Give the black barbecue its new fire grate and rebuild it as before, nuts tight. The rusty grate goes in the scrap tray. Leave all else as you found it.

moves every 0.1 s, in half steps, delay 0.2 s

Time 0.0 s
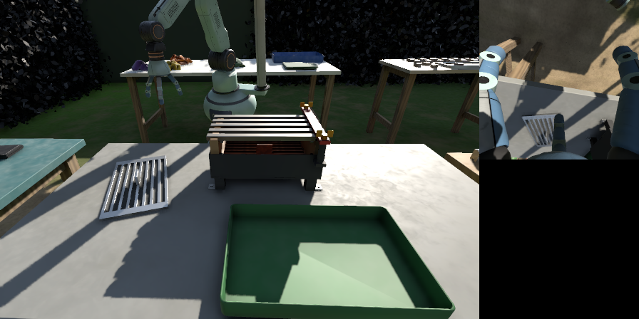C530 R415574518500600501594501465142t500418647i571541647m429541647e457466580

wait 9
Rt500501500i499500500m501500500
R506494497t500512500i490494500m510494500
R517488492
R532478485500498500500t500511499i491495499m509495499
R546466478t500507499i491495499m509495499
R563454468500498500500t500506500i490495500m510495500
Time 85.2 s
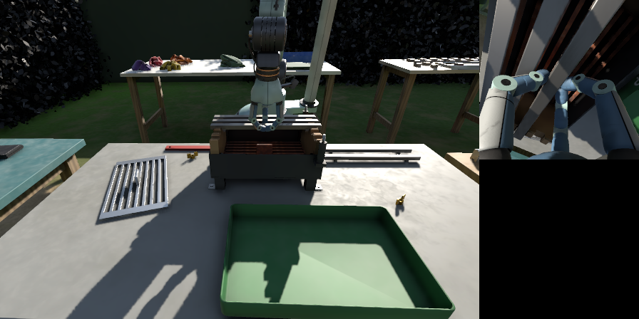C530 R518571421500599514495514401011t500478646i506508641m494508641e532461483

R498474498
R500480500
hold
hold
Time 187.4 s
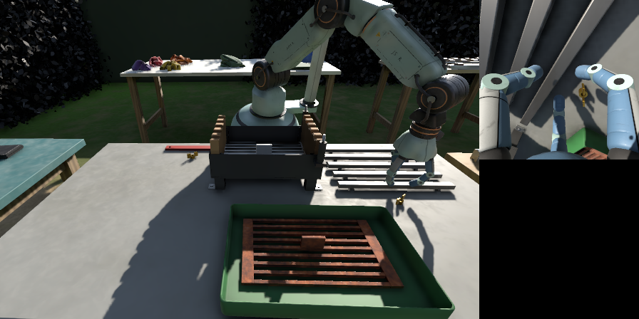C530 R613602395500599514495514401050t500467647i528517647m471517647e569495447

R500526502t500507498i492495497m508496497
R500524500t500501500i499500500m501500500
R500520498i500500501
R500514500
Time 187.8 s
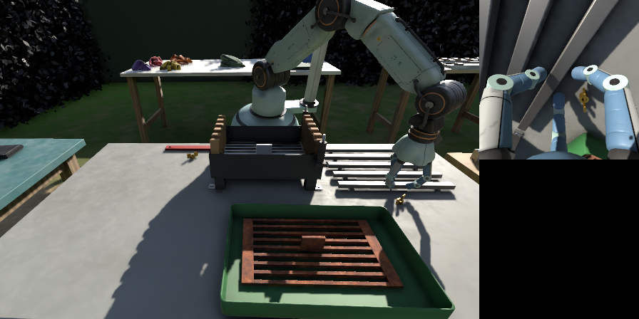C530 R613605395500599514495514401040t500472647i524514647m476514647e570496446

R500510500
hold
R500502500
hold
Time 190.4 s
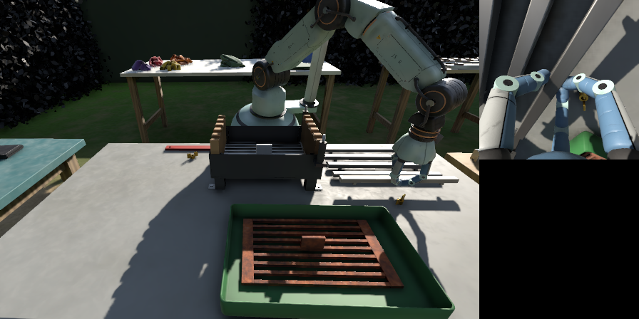C530 R613604395500599514495514401012t500479646i507509642m496509642e570495447

R500490500
R500482500
R500466500
R500446500
R498428500
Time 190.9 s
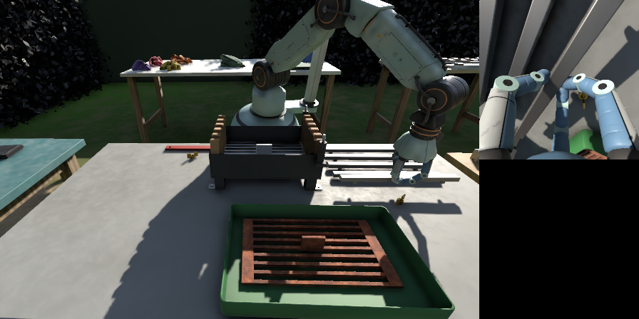C530 R613602395500599514495514401012t500479646i507509642m496509642e569495447

R496416502
R491406505
R483400510
R468402515
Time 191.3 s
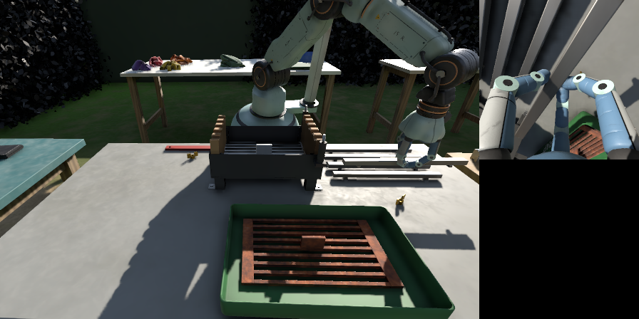C530 R613587395500599514495514401012t500479646i507509642m496509642e567489451

R454406522
R439418530
R420434539502500498500
R408452544
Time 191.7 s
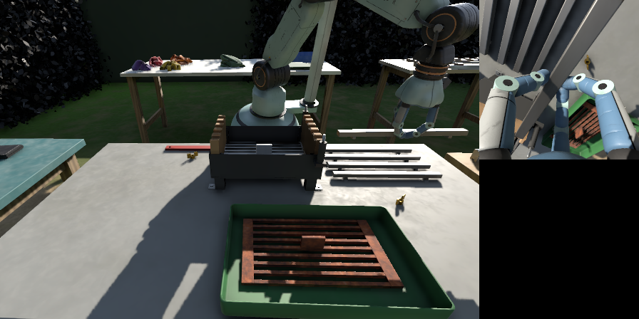C530 R605566399500599513495513401012t500479646i507509642m496509642e560479459

R397462549
R391472552502500500500
R389482552
R389488552504500498500
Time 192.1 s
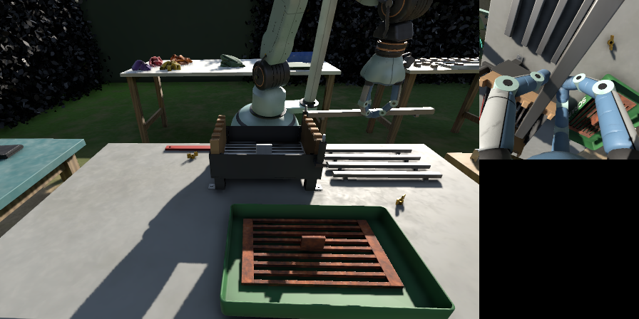C530 R584557409502599514495514401012t500479646i507509642m496509642e547467472

R391490552
R389492552
R389496552502500500500
R391500552
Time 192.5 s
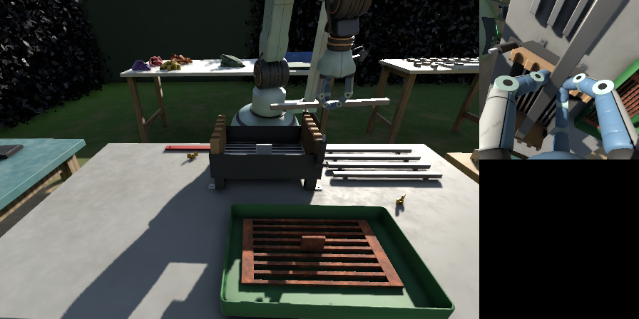C530 R560555421504599515495516401012t500479646i507509642m496509642e536460488

R395502548502500500500
R401504545
R408510544502500500500
R418516539
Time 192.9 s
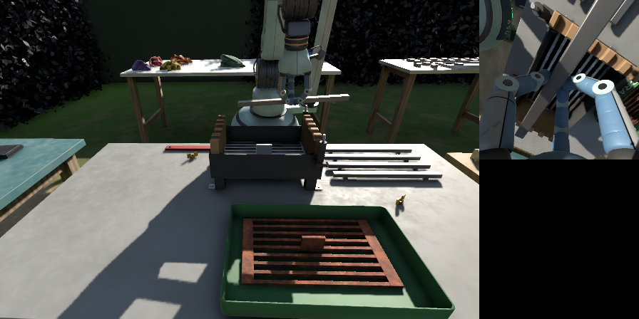C530 R539555431505599516495516401012t500479646i507509642m496509642e534457501

R437522528
R460526516
R481524506
R494514499
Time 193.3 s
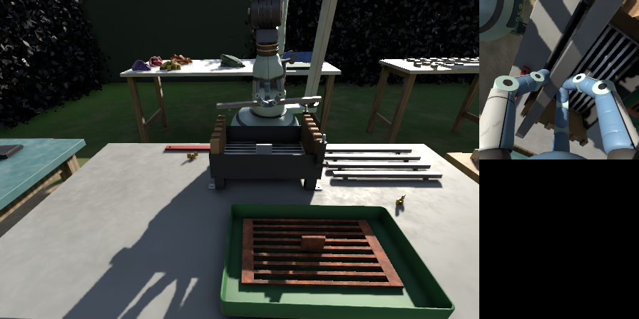C530 R521560440506598517495517402012t500479646i507509642m496509642e536457505

R500504500502500500500
hold
hold
hold
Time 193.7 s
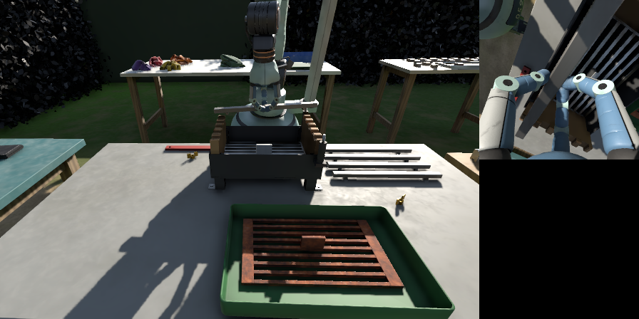C530 R520563441505598517496518402012t500479646i507509642m496509642e536457503

R500498498
R500502496
R501504494500502500500
R501506494
R500506498
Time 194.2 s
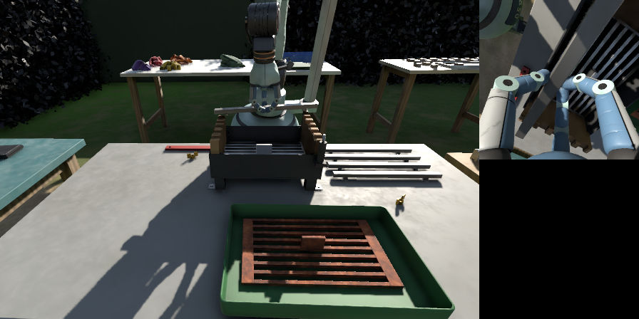C530 R520564440505598517496518402012t500479646i507509642m496509642e536457502

R500508500
R500508500
R500506500
R500506500
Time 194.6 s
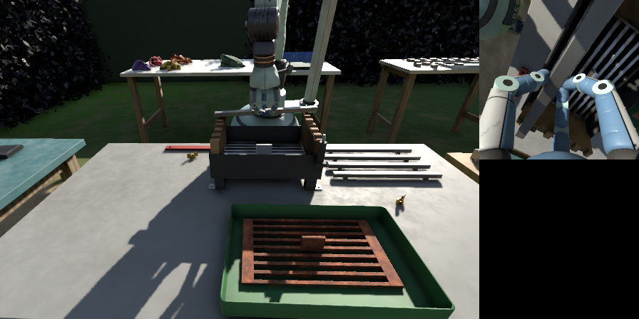C530 R520566440505598517495518402012t500479646i507509642m496509642e535457500

R500506500
R500506500
R500508500
R500508500
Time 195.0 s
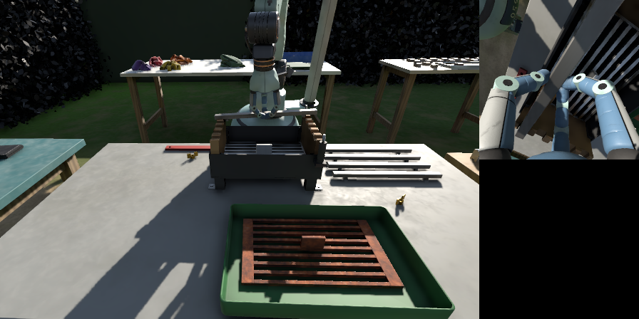C530 R520568440505598517495517402012t500479646i507509642m496509642e535458499

R500508500
R500504500
hold
hold
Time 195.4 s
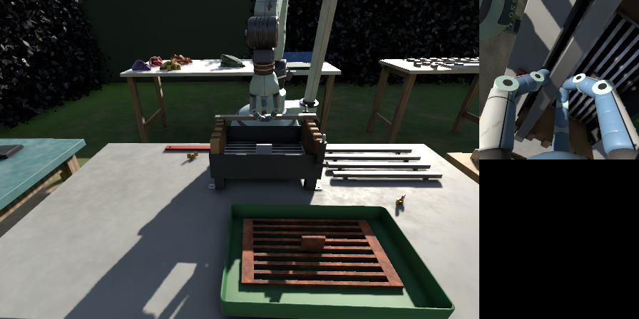C530 R520571440505598517495518402012t500479646i507509642m496508642e535458497

R500500500t500519491i487489490m514488489
Rt500507498i495496497m505495497
Rt500499500i501501500m499500500
Rt500497500i503502500m497501500
Rt500496499i504502500m496502500
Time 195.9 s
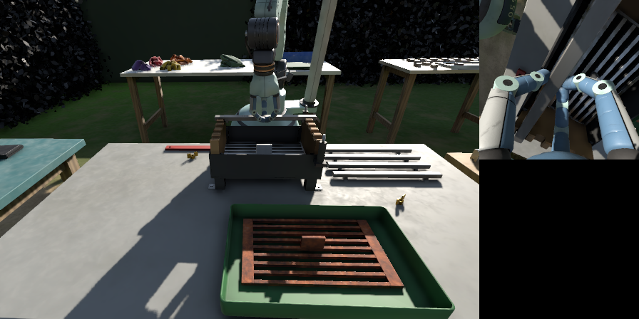C530 R520571440505598517495517402013t500478647i507509642m496509642e534458497

Rt500494499i510503502m486505502
Ri511503503m482506503
Rt500499500i510502503m486503503
Rt500502500i507502502m493501502
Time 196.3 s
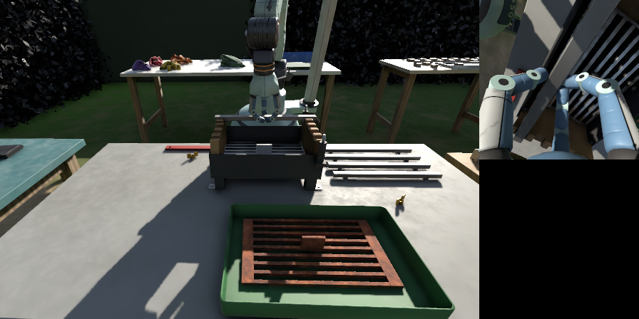C530 R520571440505598517495518402022t500473647i512511643m491511643e534458497

R500492500
R500478500i503501501
R502460500
R508446499
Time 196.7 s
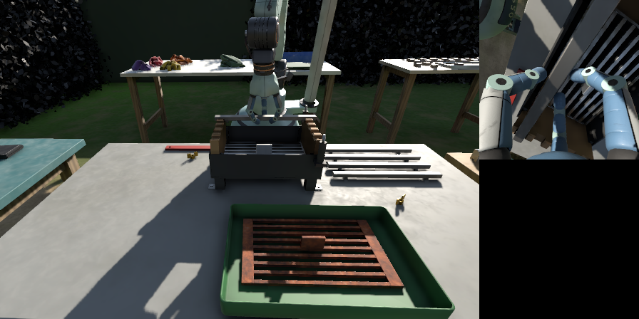C530 R520571440505598517495518402037t500473646i522513646m477514646e535458497

R525442492
R545450486500500502500
R570466476
R593482471
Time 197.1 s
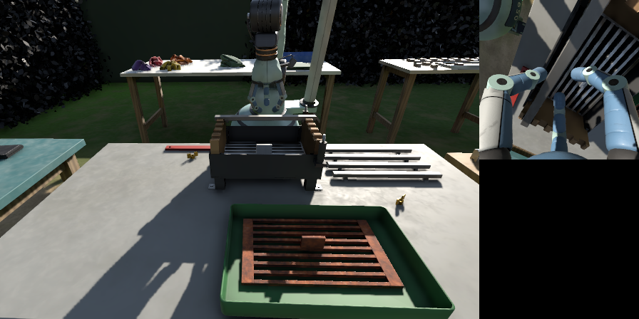C530 R522560439505598517495517402038t500473646i523514646m477514646e536457504

R603500467500500500500
R610512464
R612520464498500500500
R612528464
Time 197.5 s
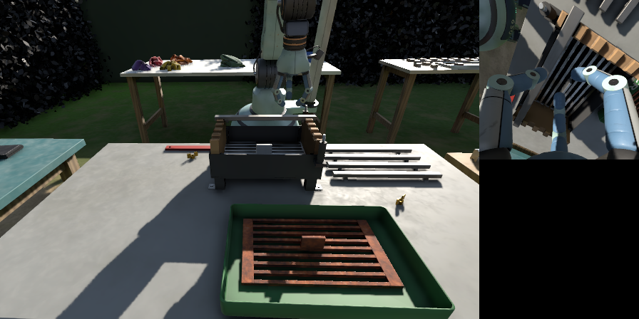C530 R541555433503599517494517402038t500473646i523514646m477514646e534457502

R610536464498500500500
R608542466
R605548468498500500500
R603554467
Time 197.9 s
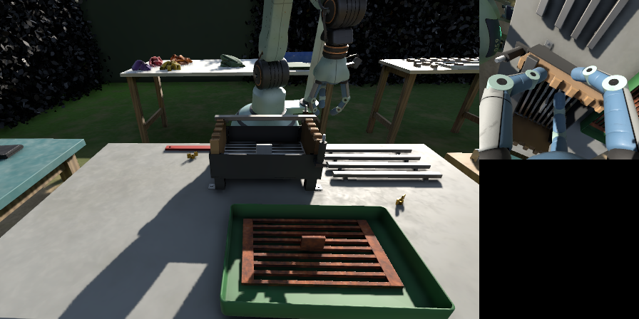C530 R562560426502599516494516401038t500473646i523514646m477514646e537460488

R601558467
R597564469498500500500
R591568470
R585570472
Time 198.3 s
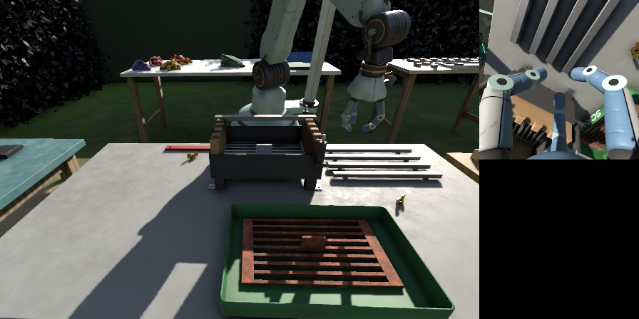C530 R588572418501599515495515401038t500473646i523514646m477514646e547467473

R575574475
R564576480498498500500
R546572484
R529562489
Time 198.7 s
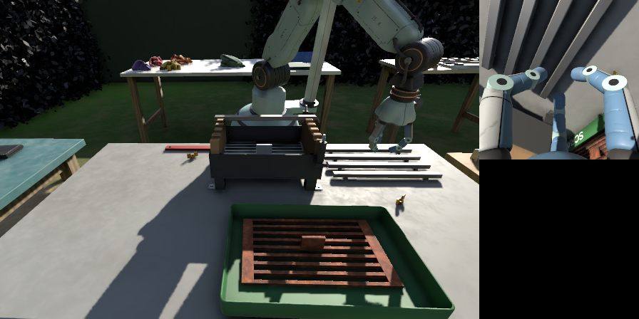C530 R606587412500599515495515401038t500473646i523514646m477514646e561478461

R513546495
R504530498
R500514500
hold
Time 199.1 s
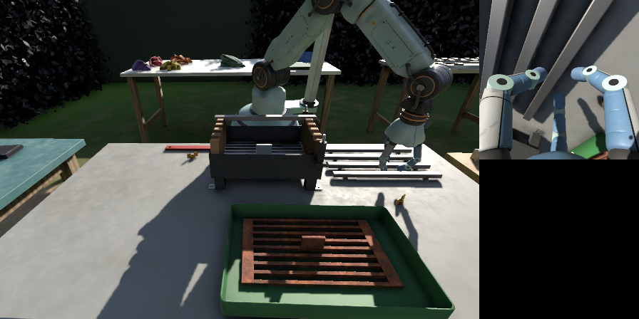C530 R614600409499599514495514401038t500473646i523514646m477514646e568486454

hold
R500510498
R500520498500502500500
R500528498
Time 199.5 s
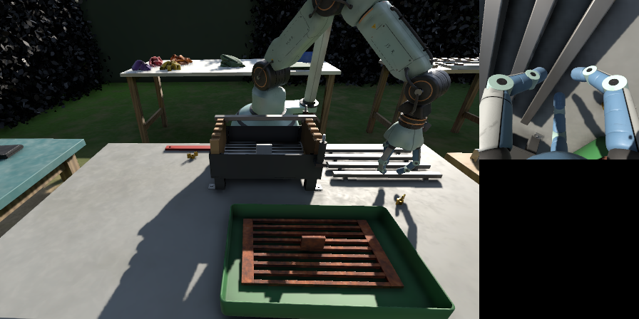C530 R614602409500599514495514401038t500473646i523514646m477514646e568487454

R500530500
R500526500
R500518500
hold
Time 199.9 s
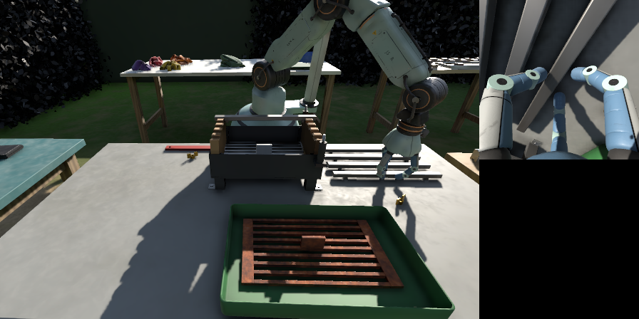C530 R614606409500599514495514401038t500473646i523514646m477514646e570490452

hold
hold
R500502500t500505500i495497500m504497500
Rt500511500i491494500m509494500
Rt500503499i498498499m502498499
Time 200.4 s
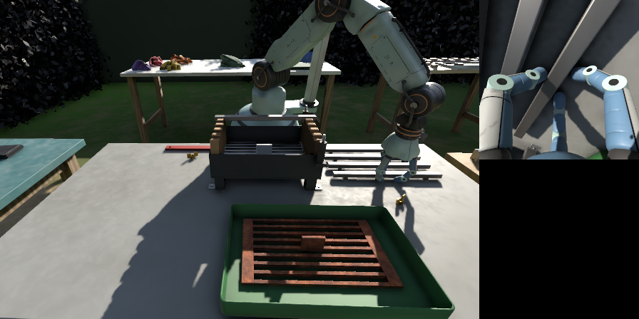C530 R614610409500599514495514401038t500473646i523514646m477514646e570491451

Rt500509495i490494494m510494494
Rt500517490i480488486m519488487
Rt500524486i473484480m526484481
R500498500t500524487i481486486m519486487
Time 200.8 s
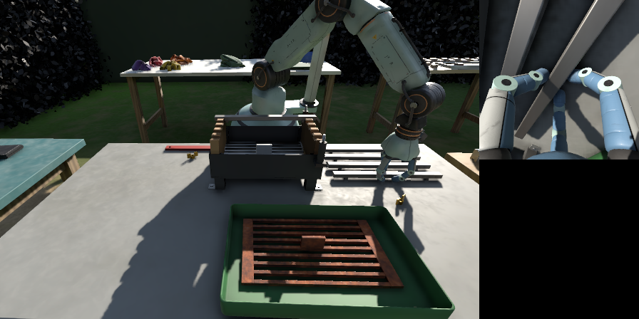C530 R614610409500599514495514401027t500477646i517510645m483511645e570491451

R500492500t500526487i483486487m517486487
R500486500
R500478500
R500472500
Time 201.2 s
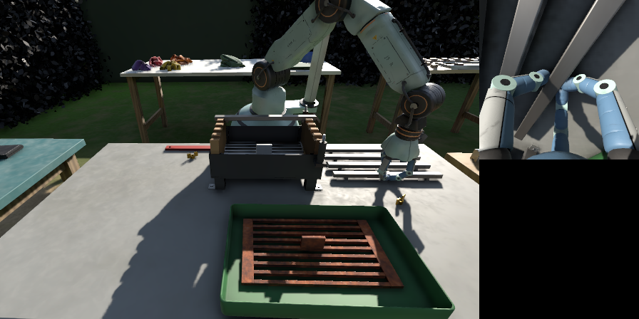C530 R614610409500599514495514401012t500479645i506509640m494509640e570491451

R500470500
R500476498
hold
hold
